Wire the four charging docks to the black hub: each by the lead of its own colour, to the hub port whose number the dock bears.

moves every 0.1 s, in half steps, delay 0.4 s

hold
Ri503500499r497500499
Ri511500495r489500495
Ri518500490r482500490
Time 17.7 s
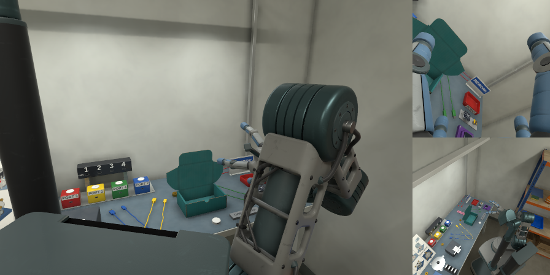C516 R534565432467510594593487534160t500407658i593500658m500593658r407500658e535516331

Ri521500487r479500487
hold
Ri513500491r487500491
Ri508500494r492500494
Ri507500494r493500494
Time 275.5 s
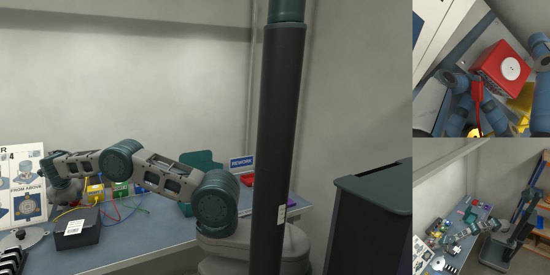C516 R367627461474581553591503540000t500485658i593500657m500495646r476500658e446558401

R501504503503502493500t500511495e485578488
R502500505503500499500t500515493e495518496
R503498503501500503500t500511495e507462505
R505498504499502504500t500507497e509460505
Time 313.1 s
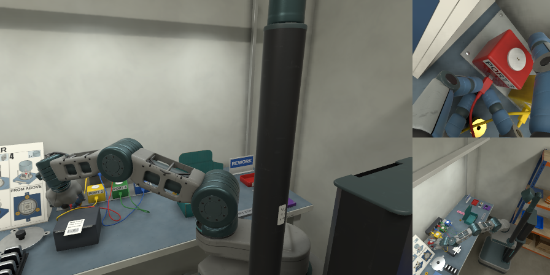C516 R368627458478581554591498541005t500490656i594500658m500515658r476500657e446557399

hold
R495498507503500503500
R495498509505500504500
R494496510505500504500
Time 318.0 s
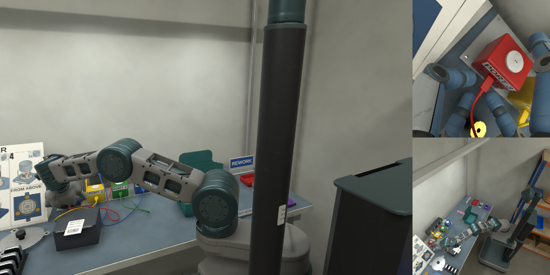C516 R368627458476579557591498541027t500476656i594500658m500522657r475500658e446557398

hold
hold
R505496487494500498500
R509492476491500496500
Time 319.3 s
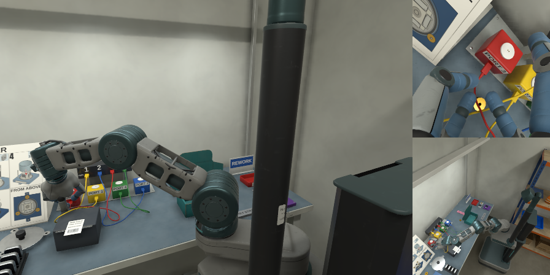C516 R371612450477581554591499541021t500482657i594500658m500522657r476500658e450545394

R504460500
R504482501
hold
R502500501
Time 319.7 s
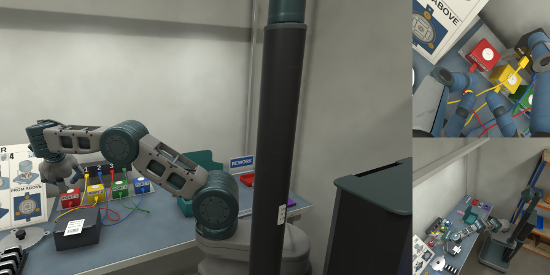C516 R373597450477581553591499541021t500482657i594500658m500522657r476500657e451543393

hold
hold
hold
R511486498499496502500t500485500i523500487m500510500r422500496
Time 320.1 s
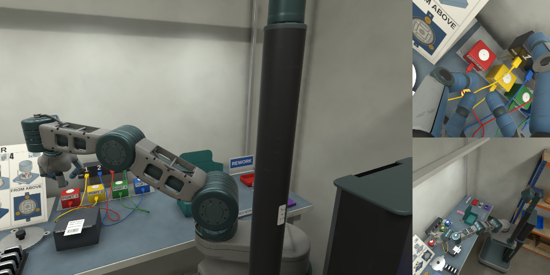C516 R373593450477581554591499541021t500482657i594500658m500522657r476500658e449546391

R524474492499492502500t500474500m500522500r408500487e561418519
R546458486498488506500t500465500i521500488m500533500e588402521
R562446479497482507500t500470500i514500490m500530500e614398516
R583444470497478507500i510500492r485500491e632406513
R597450467498476506500r487500490e638422509
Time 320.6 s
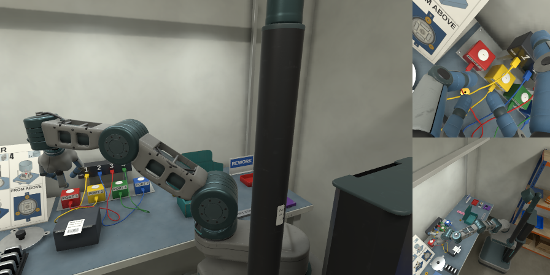C516 R375591449476581553590499543032t500475657i603500653m500526657r446500665e452542392

R602466464499476502500i504500496e639442507
R605476461500476500500
R607480462500478500500
R606482464500478500500
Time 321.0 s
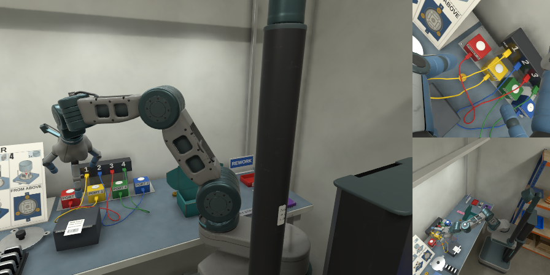C516 R391579443463579548582504557099t500441657i622500640m500558658r383500644e482518395

R605484461502478501500
R605482461502478501500
R605482461502478501500
R603482463504478500500
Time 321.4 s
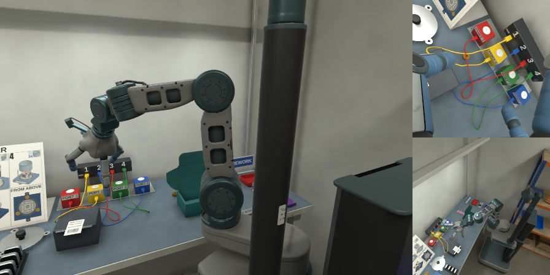C516 R411575436454578543573505568100t500440657i624500638m500559658r376500638e505512396

R590486466504480500500
R573488473503484499500
R552492482501490498500
R531496486501494498500
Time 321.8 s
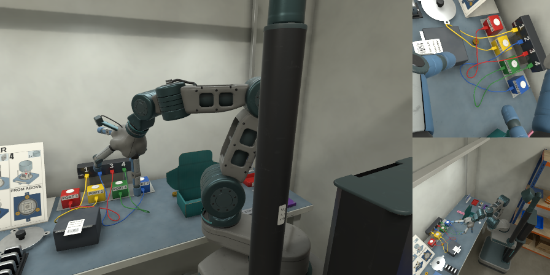C516 R433571427445576536560505580100t500440657i624500638m500559658r376500638e535516398

R516498493
hold
hold
hold
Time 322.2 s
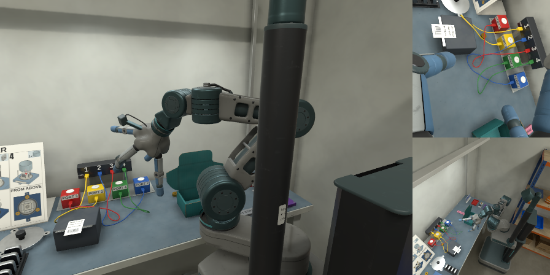C516 R447568421441574532551504586100t500440657i624500638m500559658r376500638e554530401

hold
hold
hold
hold
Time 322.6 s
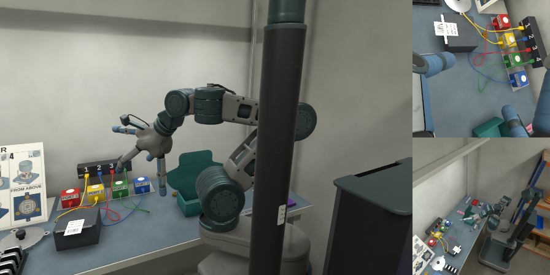C516 R448568421441574532551503586100t500440657i624500638m500559658r376500638e554530401

hold
hold
hold
hold
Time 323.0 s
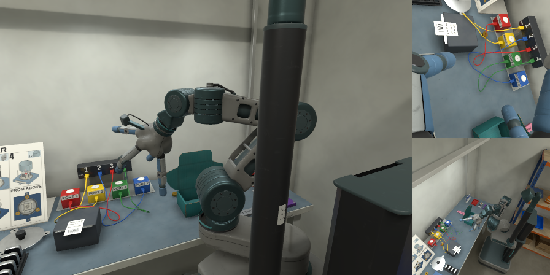C516 R448568421441574532551503586100t500440657i624500638m500559658r376500638e554530401

hold
hold
hold
hold
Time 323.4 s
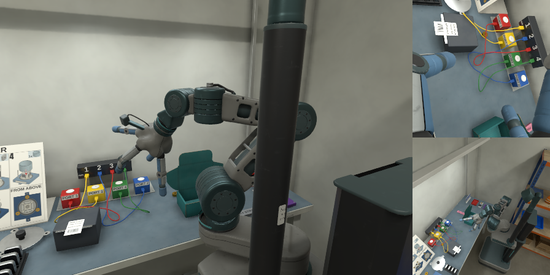C516 R448568421441574532551503586100t500440657i624500638m500559658r376500638e554530401

done
